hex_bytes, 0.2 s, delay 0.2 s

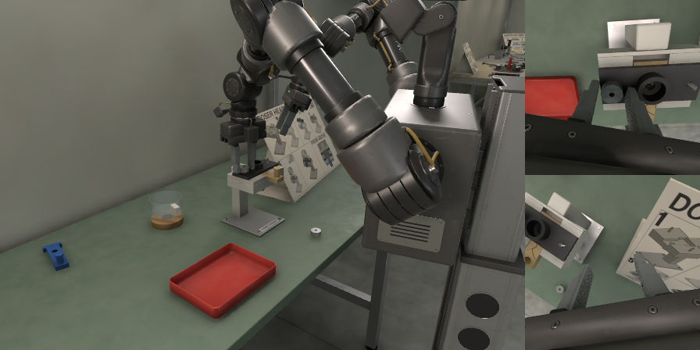R 58 327 1169, -39 92 -5, -13 0 99, 56. L -47 380 991, 0 100 0, 81 0 59, 35. Camera 570, 0 38 93, 100 0 0

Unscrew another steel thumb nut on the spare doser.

8008008008008008007DC800800800803803D51ADF
